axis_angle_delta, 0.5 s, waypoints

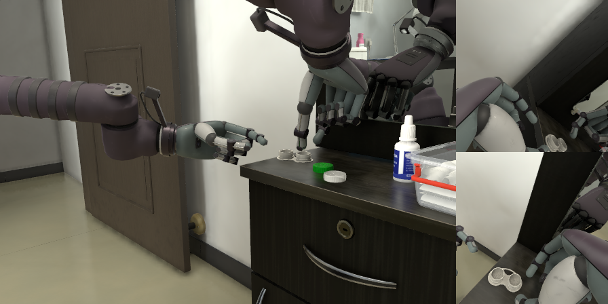R 705 -430 663, 8 29 -95, 98 -19 2, 15, tips 15 19 139, 15 64 140, 6 35 79, -9 32 70, -23 32 62. L 728 -310 642, -7 -99 -12, -100 7 0, 21, tips 15 -16 140, 15 -68 141, 7 -35 80, -9 -33 70, -22 -32 63. Camera 92 -680 789, 81 54 -21, 55 -84 -4

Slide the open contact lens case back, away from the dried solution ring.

right position: 1.4 1.5 -0.7; rotation: 0.59 -0.07 -0.81 7.1; gripper: 1.6; thumb: 0.0 -0.1 0.0; index: 0.0 0.1 0.0; middle: 0.0 0.0 0.1; ring: 0.0 0.0 0.1; little: 0.0 0.0 -0.1
left position: 0.0 0.7 0.2; rotation: 0.12 0.99 0.10 0.4; gripper: 2.1; thumb: 0.0 -0.1 0.0; index: 0.0 0.0 0.0; middle: 0.0 0.0 0.0; ring: 0.0 0.0 0.0; little: 0.0 0.0 0.0
